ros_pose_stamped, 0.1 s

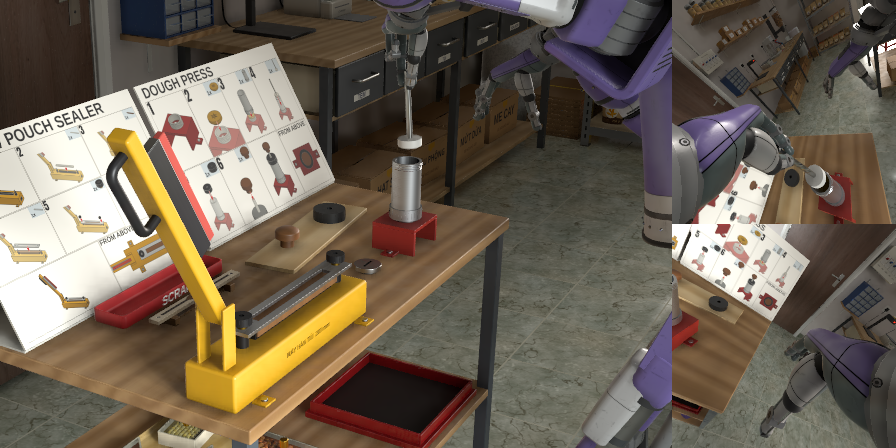R 372 -196 174, 0 0 -100, 100 0 0, 96, tips 15 -12 123, 21 106 124, 4 106 125, -13 107 122. L 424 74 293, 7 -9 -99, -64 76 -11, 0, tips 17 -40 124, 23 -53 125, 6 -54 126, -10 -43 56. Base. Camera -506 1616 737, 53 -77 -36, -82 -57 1
right_pose: {position: {x: 0.3719, y: -0.1960, z: 0.1737}, orientation: {x: -0.707, y: -0.707, z: 0.000, w: 0.000}}
right_gripper: {position: 0.0960}
right_thumb: {thumb_x: 0.0149, thumb_y: -0.0120, thumb_z: 0.1231}
right_index: {index_x: 0.0211, index_y: 0.1056, index_z: 0.1242}
right_middle: {middle_x: 0.0039, middle_y: 0.1063, middle_z: 0.1253}
right_ring: {ring_x: -0.0126, ring_y: 0.1067, ring_z: 0.1216}
left_pose: {position: {x: 0.4241, y: 0.0735, z: 0.2927}, orientation: {x: -0.344, y: 0.937, z: -0.052, w: 0.017}}
left_gripper: {position: 0.0000}
left_thumb: {thumb_x: 0.0167, thumb_y: -0.0402, thumb_z: 0.1241}
left_index: {index_x: 0.0232, index_y: -0.0531, index_z: 0.1248}
left_middle: {middle_x: 0.0059, middle_y: -0.0545, middle_z: 0.1258}
left_ring: {ring_x: -0.0100, ring_y: -0.0427, ring_z: 0.0556}
base: {forward: 0.0000, left: 0.0000, turn_left: 0.000}

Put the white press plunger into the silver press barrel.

right_pose: {position: {x: 0.3718, y: -0.1956, z: 0.1737}, orientation: {x: -0.707, y: -0.707, z: 0.000, w: 0.000}}
left_pose: {position: {x: 0.4224, y: 0.0712, z: 0.2877}, orientation: {x: -0.344, y: 0.937, z: -0.053, w: 0.016}}
left_thumb: {thumb_x: 0.0170, thumb_y: -0.0543, thumb_z: 0.1190}
left_index: {index_x: 0.0215, index_y: -0.0464, index_z: 0.1221}
left_middle: {middle_x: 0.0057, middle_y: -0.0463, middle_z: 0.1218}
left_ring: {ring_x: -0.0099, ring_y: -0.0419, ring_z: 0.0562}
